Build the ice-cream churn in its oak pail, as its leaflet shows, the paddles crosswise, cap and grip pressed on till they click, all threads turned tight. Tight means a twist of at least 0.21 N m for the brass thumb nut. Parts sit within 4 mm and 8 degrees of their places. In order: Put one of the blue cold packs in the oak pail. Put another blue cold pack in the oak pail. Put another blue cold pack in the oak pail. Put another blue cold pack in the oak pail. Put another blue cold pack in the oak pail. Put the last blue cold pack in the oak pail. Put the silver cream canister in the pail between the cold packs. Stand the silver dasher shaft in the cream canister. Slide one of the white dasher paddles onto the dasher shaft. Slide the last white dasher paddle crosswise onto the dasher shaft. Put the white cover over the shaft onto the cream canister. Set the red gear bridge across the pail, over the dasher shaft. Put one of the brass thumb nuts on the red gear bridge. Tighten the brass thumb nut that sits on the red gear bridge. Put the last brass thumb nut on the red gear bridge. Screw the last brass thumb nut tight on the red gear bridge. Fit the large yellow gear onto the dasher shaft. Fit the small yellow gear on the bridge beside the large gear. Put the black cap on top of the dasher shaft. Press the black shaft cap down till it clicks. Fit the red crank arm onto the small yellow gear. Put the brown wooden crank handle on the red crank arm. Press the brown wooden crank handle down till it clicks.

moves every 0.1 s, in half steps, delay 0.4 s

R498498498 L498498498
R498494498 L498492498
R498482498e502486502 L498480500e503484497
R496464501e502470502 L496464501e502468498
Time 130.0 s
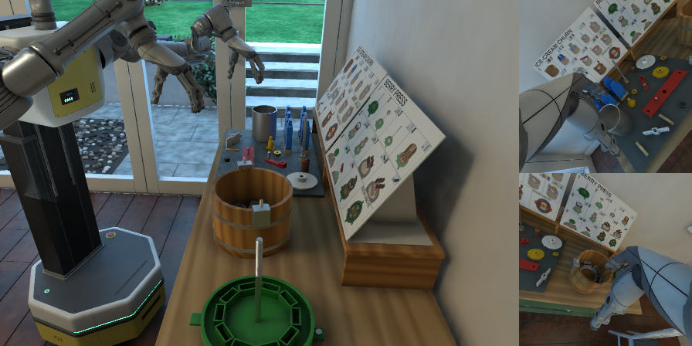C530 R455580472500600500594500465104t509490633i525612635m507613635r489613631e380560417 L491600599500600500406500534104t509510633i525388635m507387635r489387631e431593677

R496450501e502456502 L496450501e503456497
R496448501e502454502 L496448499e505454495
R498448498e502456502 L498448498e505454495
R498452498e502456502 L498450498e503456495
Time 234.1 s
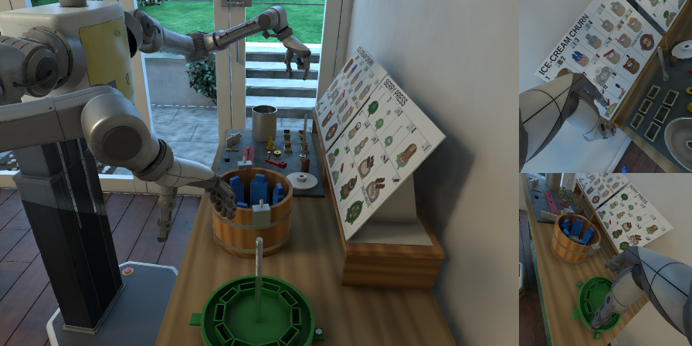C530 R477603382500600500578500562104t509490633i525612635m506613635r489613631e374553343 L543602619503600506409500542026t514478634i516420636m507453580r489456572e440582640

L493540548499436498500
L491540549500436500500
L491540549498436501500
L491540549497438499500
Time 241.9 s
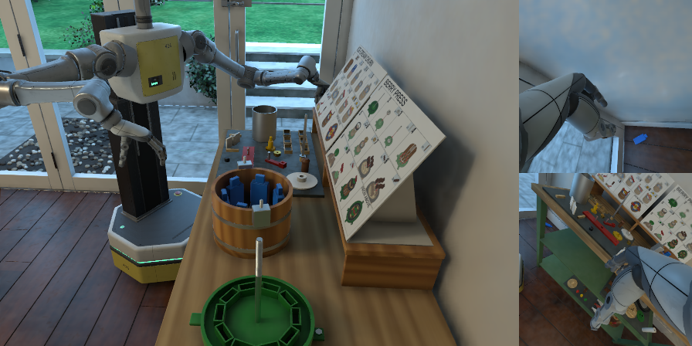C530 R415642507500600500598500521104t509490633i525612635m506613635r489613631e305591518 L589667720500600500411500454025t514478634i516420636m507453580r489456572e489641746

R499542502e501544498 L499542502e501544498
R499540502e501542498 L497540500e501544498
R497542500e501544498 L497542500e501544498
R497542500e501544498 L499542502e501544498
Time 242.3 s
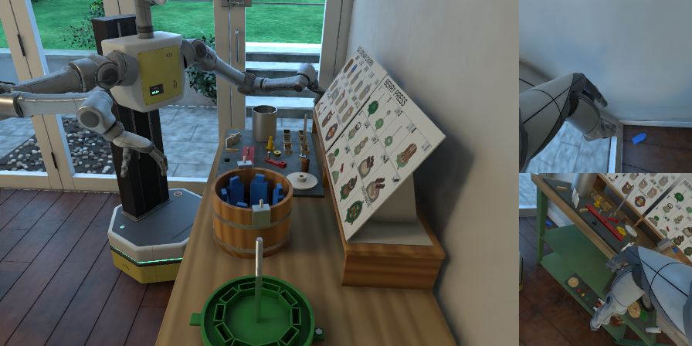C530 R415651507500600500598500521104t509490633i525612635m506613635r489613631e305600518 L589676720500600500411500454025t514478634i516420636m507453580r489456572e489650746

R497542500e501542498 L499540502e501542498
R499538502e501540498 L500538500e501540498
R499538502e501540498 L498538499e501540498
R499540502e501542498 L497540500e501542498
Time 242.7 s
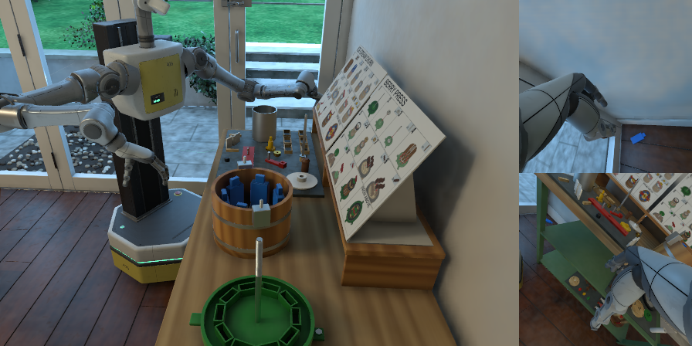C530 R415660507500600500598500521104t509490633i525612635m506613635r489613631e305609518 L589685720500600500411500454025t514478634i516420636m507453580r489456572e489659746

R497540500e501542498 L499538502e501542498
R497542500e501542498 L499540502e501542498
R497542500e501542498 L500540500e501542498
R499542502e501544498 L497542500e501544498
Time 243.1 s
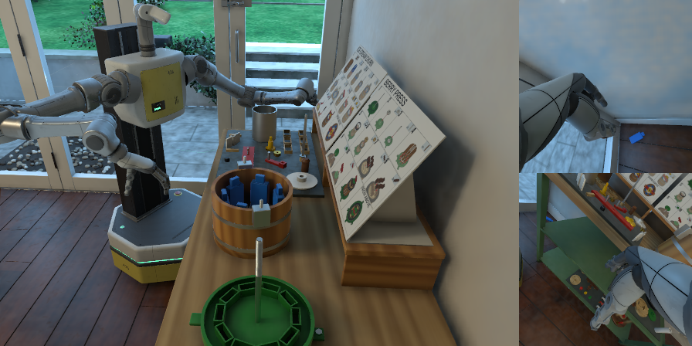C530 R415668507500600500598500521104t509490633i525612635m506613635r489613631e305617518 L589694720500600500411500454025t514478634i516420636m507453580r489456572e490668746

R499542502e501544498 L499542502e501544498
R499540502e501544498 L499542502e501544498
R498540499e501542498 L500540500e501542498
R498540499e501542498 L498540499e501542498
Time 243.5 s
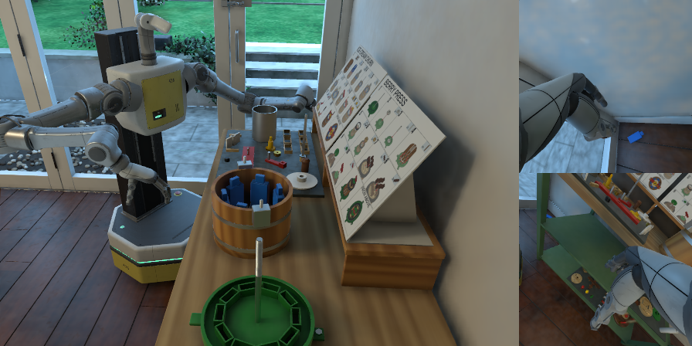C530 R415676507500600500598500521104t509490633i525612635m506613635r489613631e305626518 L589701720500600500411500454025t514478634i516420636m507453580r489456572e490677746

R497542500e501542498 L497540500e501542498
R499540502e501542498 L499540502e501542498
R499540502e501542498 L499540502e501542498
R499540502e501542498 L500538500e501542498
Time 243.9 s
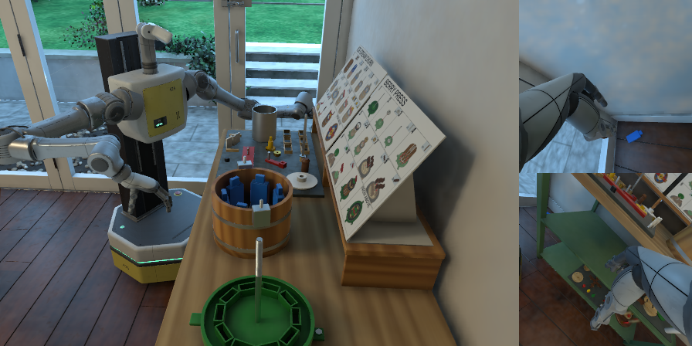C530 R415686507500600500598500521104t509490633i525612635m506613635r489613631e305635518 L589711720500600500411500454025t514478634i516420636m507453580r489456572e490686746

R497536500e501540498 L498534499e503540500
R497528500e501536498 L500528500e504538501
R499522502e501528498 L499522502e503528500
R499514502e501518498 L499514502e501518498
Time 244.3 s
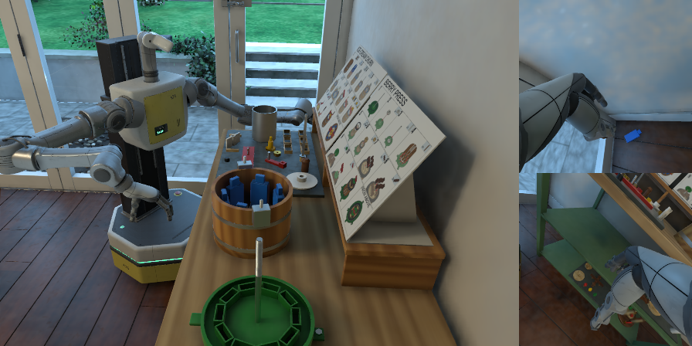C530 R415695507500600500598500521104t509490633i525612635m506613635r489613631e305644518 L589720720500600500411500454025t514478634i516420636m507453580r489456572e490695746

R500508500 L497506500e501508498
hold
R497500500 L500500500
R497498500
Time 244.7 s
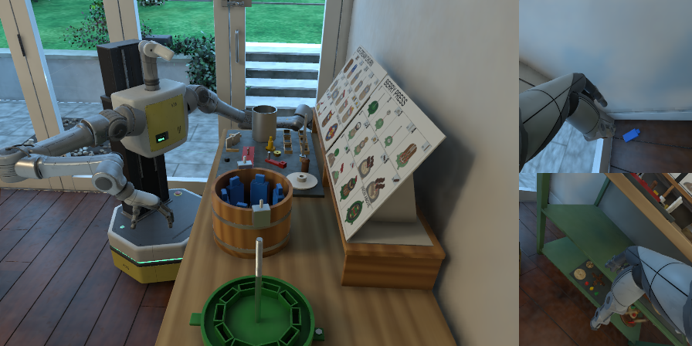C530 R415702507500600500598500521104t509490633i525612635m506613635r489613631e305652518 L589727720500600500411500454025t514478634i516420636m507453580r489456572e490702746

hold
hold
R499502502 L499502502
R499506502e501506498 L499506502e500508500
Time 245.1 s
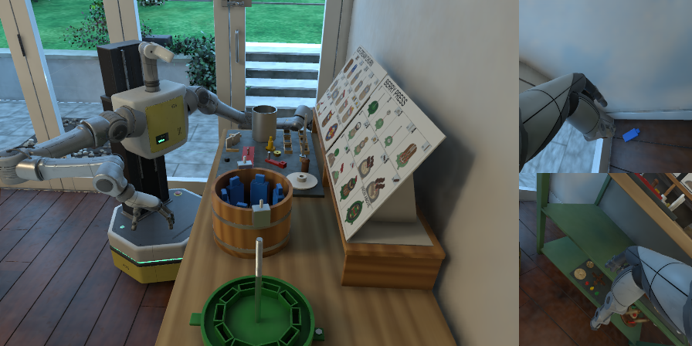C530 R415703507500600500598500521104t509490633i525612635m506613635r489613631e305653518 L589728720500600500411500454025t514478634i516420636m507453580r489456572e490703746

R499514502e501514498 L497514500e501516498
R497522500e501524498 L498522499e501524498
R497530500e501532498 L500530500e501530498
R497538500e501540498 L499538502e501538498
R500546500e501544498 L499544502e498544499
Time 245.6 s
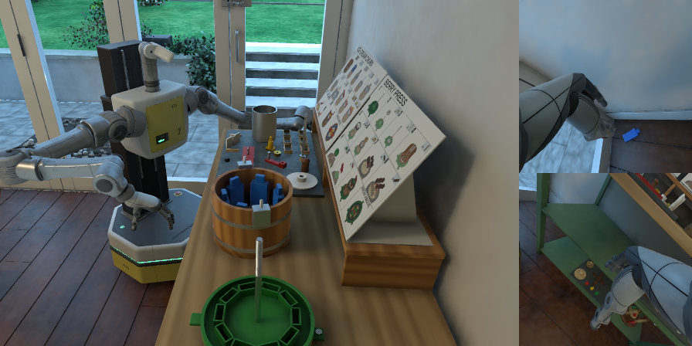C530 R415703507500600500598500521104t509490633i525612635m506613635r489613631e305653518 L589728720500600500411500454025t514478634i516420636m507453580r489456572e490704746

R500552500e501546498 L499552502e498548499
R499550502e501548498 L500550500e500548497
R497546500e500546500 L498546499e500546497
R497538500e501542498 L498538499e501542498
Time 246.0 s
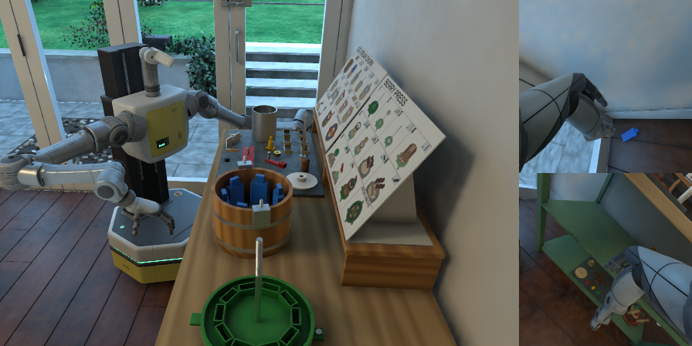C530 R415710507500600500598500521104t509490633i525612635m506613635r489613631e305660518 L589735720500600500411500454025t514478634i516420636m507453580r489456572e490710746

R497538500e501542498 L499538502e500542500
R499542502e501542498 L499540502e501542498
R500540500e501540498 L499538502e501540498
R500538500e501540498 L500538500e501540498
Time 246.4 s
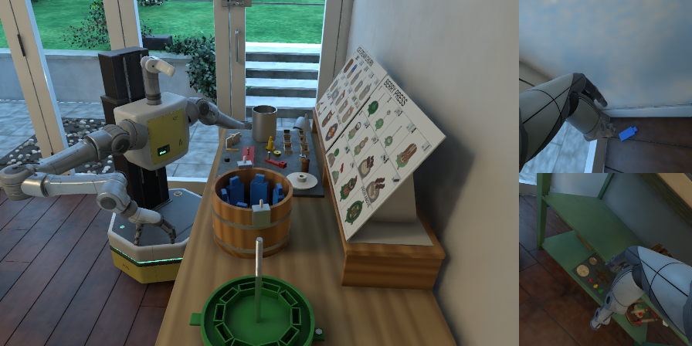C530 R415719507500600500598500521104t509490633i525612635m506613635r489613631e305669518 L589744720500600500411500454025t514478634i516420636m507453580r489456572e490720746

R499540502e501542498 L500540500e501542498
R499542502e501542498 L498540499e501542498
R497540500e501542498 L497538500e500542500
R498540499e501542498 L499540502e500542500
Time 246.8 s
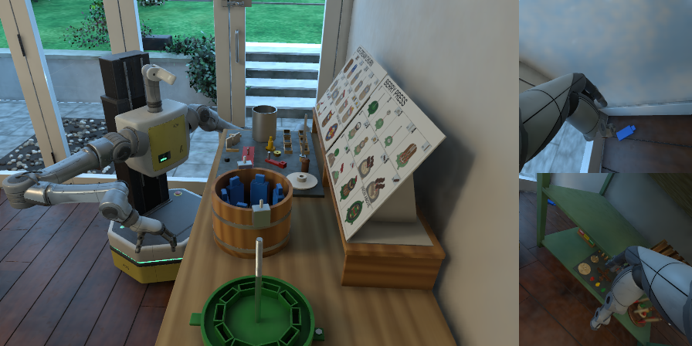C530 R415728507500600500598500521104t509490633i525612635m506613635r489613631e305678518 L589753720500600500411500454025t514478634i516420636m507453580r489456572e490729746

R500540500e501542498 L500542500e501542498
R500540500e501542498 L500540500e501542498
R499540502e500542500 L500538500e501542498
R497542500e500542500 L499540502e500542500
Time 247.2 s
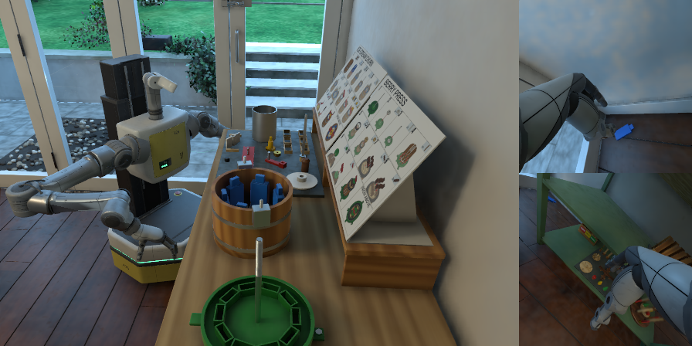C530 R415738507500600500598500521104t509490633i525612635m506613635r489613631e305687518 L589763720500600500411500454025t514478634i516420636m507453580r489456572e490737746

R499540502e501542498 L499540502e500542500
R500542500e501544498 L498542499e500544500
R500542500e501544498 L498542499e501544498
R497540500e500542500 L500540500e501542498
